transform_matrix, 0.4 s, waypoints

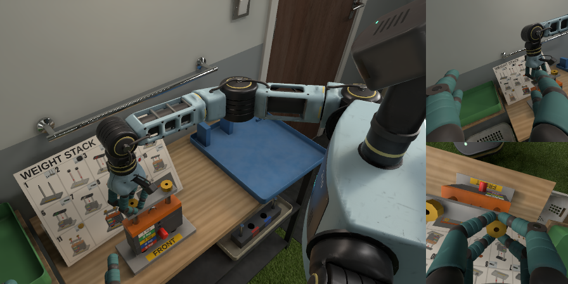R 532 45 220, 0 0 -100, 23 97 0, 2, tips 20 -9 129, 19 9 130, -19 8 130, -19 -10 130. L 443 322 416, 77 -63 -7, -62 -72 -32, 112, tips 19 66 131, 19 -66 131, -19 -66 131, -19 66 131. Base. Camera 190 451 871, 24 -71 -66, -94 -34 3
right matrix: -0.973 0.230 0.004 0.532 0.230 0.973 -0.004 0.045 -0.005 -0.003 -1.000 0.220; gripper: 0.002; thumb: 0.020 -0.009 0.129; index: 0.019 0.009 0.130; middle: -0.019 0.008 0.130; ring: -0.019 -0.010 0.130
left matrix: -0.147 -0.618 0.773 0.443 -0.288 -0.720 -0.631 0.322 0.946 -0.316 -0.072 0.416; gripper: 0.112; thumb: 0.019 0.066 0.131; index: 0.019 -0.066 0.131; middle: -0.019 -0.066 0.131; ring: -0.019 0.066 0.131
base: 0.000 0.000 0.000

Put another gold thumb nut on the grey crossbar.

right matrix: -0.973 0.229 0.002 0.532 0.229 0.973 -0.004 0.045 -0.003 -0.003 -1.000 0.220; gripper: 0.028; thumb: 0.019 -0.021 0.131; index: 0.019 0.022 0.131; middle: -0.019 0.021 0.131; ring: -0.019 -0.021 0.131
left matrix: -0.148 -0.617 0.773 0.444 -0.290 -0.720 -0.631 0.322 0.945 -0.318 -0.073 0.416
